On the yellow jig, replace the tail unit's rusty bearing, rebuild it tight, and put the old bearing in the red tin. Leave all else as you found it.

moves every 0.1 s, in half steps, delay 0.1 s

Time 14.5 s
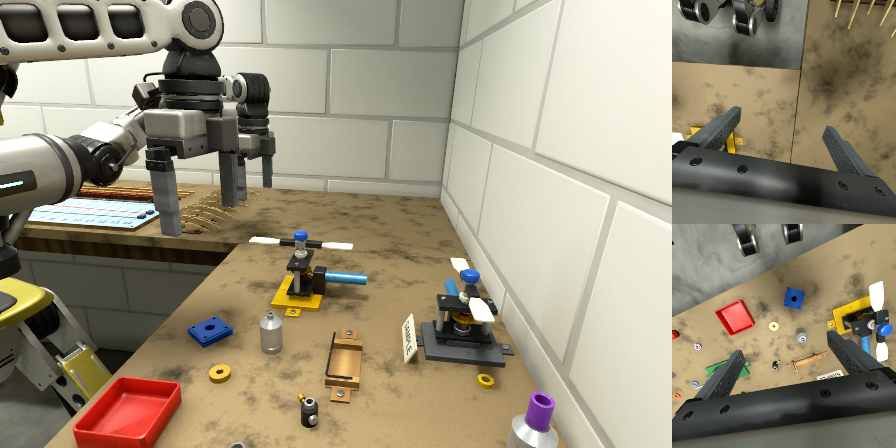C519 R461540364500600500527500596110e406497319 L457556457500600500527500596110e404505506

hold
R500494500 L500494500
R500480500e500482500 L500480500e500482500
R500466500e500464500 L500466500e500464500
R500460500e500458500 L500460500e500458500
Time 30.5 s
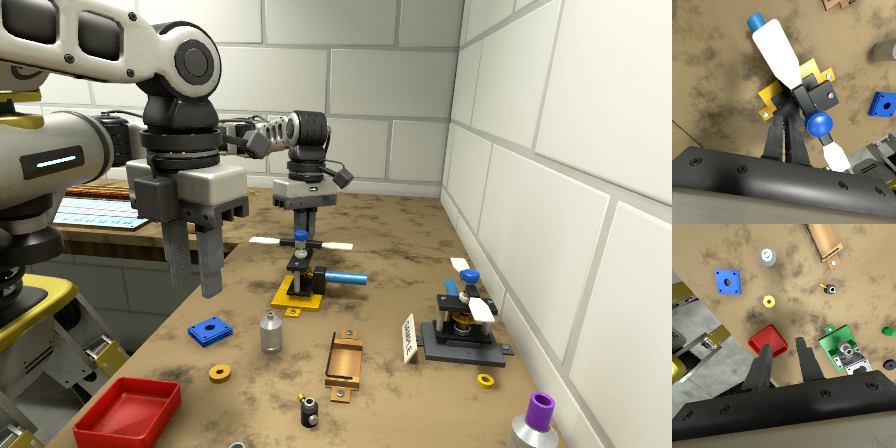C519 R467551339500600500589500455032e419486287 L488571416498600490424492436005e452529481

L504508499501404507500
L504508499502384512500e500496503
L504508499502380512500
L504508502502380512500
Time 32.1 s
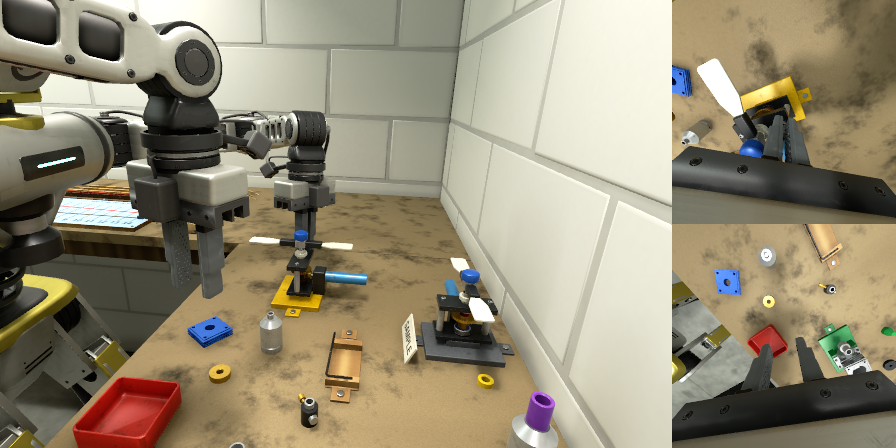C519 R467551339500600500589500455032e419486287 L489571415500600490558508581005e452527482

L498508504502380514500
L498506504502380514500e498492501
L497506503502380514500
L497506503502380514500
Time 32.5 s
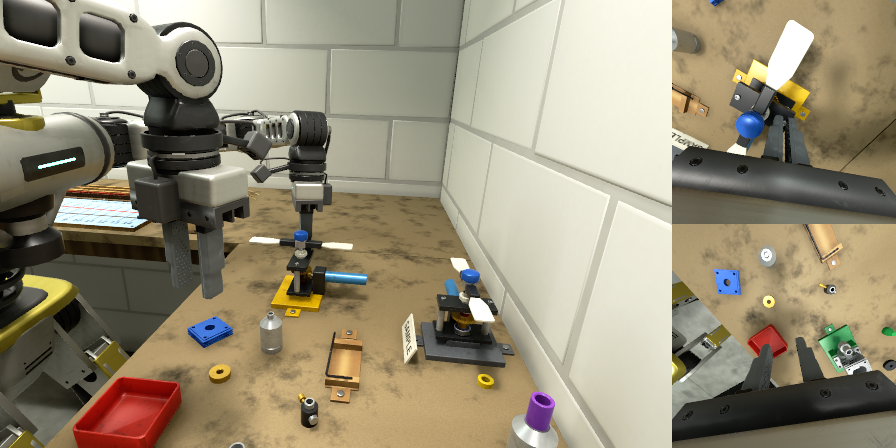C519 R467551339500600500589500455032e419486287 L489571415499600490472509596005e452526482

L497506503503382513500
L498506501502382512500
L498506501502380512500e500494500
L498506501500380513500
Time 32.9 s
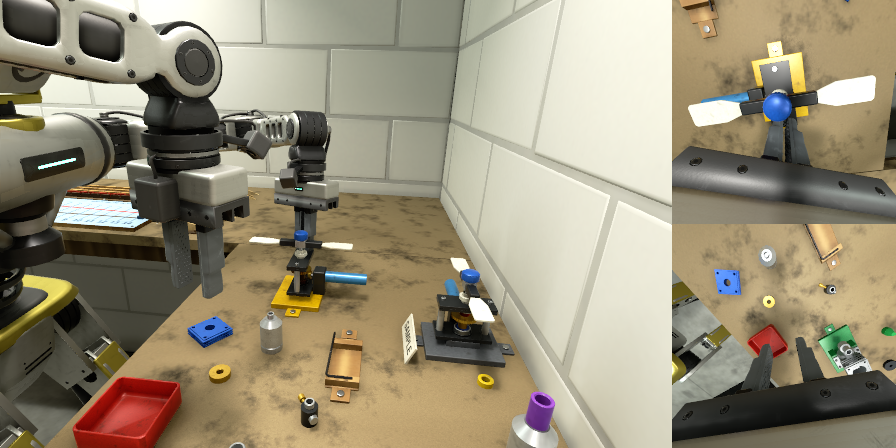C519 R467551339500600500589500455032e419486287 L489571416499600490408503538005e452526482

L500506500502396512510
L500506500500478503507
L500506500499568493500
L500506500498608491500e500504500
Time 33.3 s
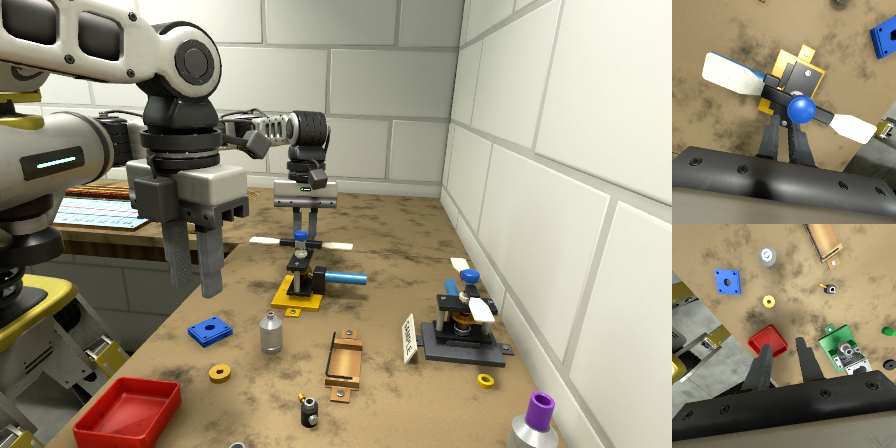C519 R467551339500600500589500455032e419486287 L488571415499599490400499501012e452526482

L501506502499616490500
L502506499498618488500
L500506497498618488500e500504500
L500506497499618490500
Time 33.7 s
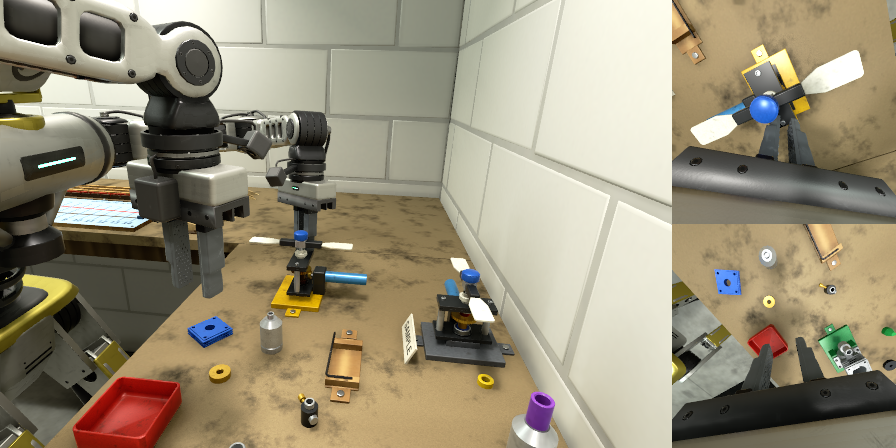C519 R467551339500600500589500455032e419486287 L489571416499600490437507578013e452527482

L503506500499618490500
L503506500498616488500
L503506500498616488500e498500501
L503506500498618488500
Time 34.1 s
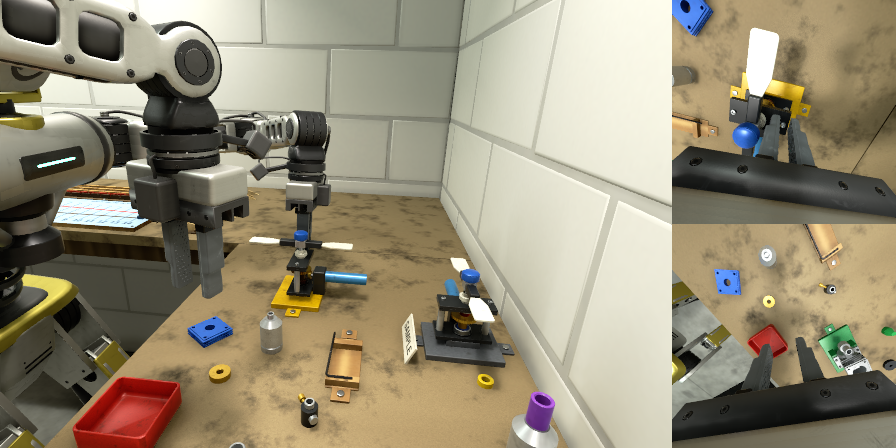C519 R467551339500600500589500455032e419486287 L488571416499600491522509597013e452527481

L503506497498618488500
L503506497498618488500
L500506497498618488500e498504501
L500506497498616488500
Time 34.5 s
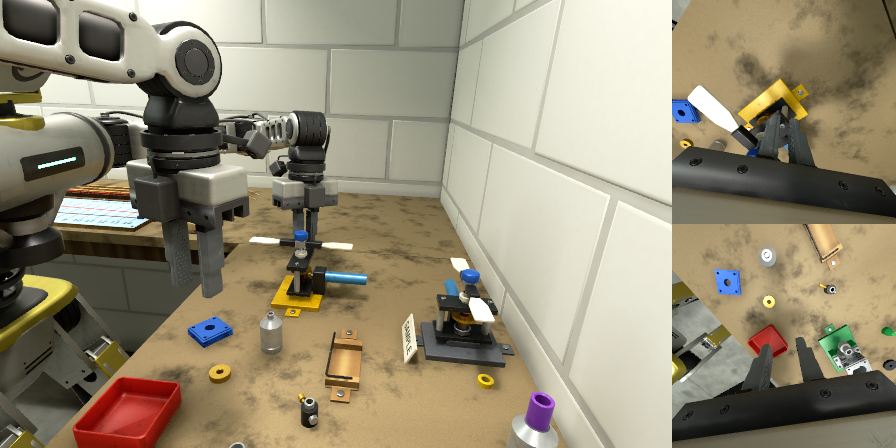C519 R467551339500600500589500455032e419486287 L488571416499600491590505543013e452528482

L503506500498616488500
L504506502498618488500
L504508505500616487500e500498503
L504508505500616487500
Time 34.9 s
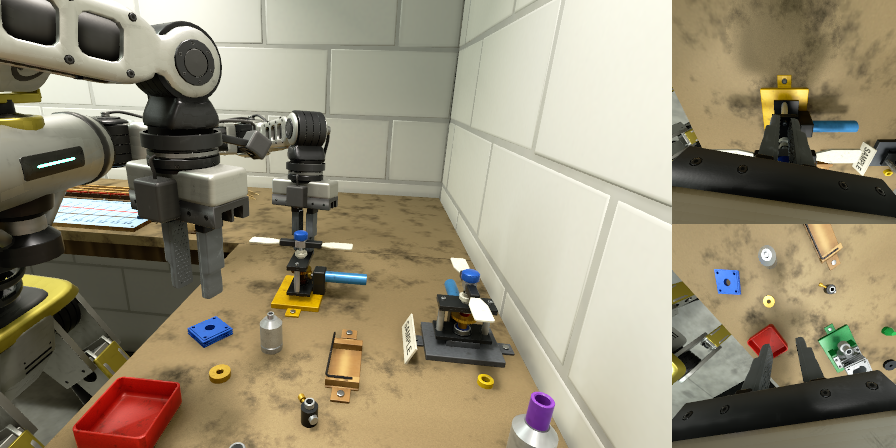C519 R467551339500600500589500455032e419486287 L488571415499599490590496456013e452529481

L504508505500616487500
L504508505500618487500
L504508505500618487500
L504508505500616487500e498500504
